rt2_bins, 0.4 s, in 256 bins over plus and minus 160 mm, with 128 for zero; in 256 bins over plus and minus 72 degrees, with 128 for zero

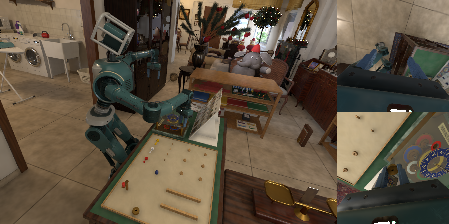R 497 -206 110, -1 0 -100, -55 84 1, 26. L 299 360 240, 0 0 -100, 92 -38 0, 86. Base. Camera 281 -1164 714, 10 88 -47, 99 -7 9

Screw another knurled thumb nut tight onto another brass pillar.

0 128 128 126 128 128 126 255 128 128 128 128 128 128 56 128 128 128
